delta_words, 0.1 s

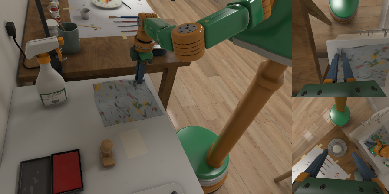R 148 274 811, 0 100 0, -47 0 -88, 80. L 35 527 619, -2 100 0, 34 1 -94, 12. Camera 1291, 8 71 70, 99 -11 0

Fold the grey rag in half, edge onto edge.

R near 1 tipaway 0 L right 1 down 3 near 4 tipaway 0 close 5
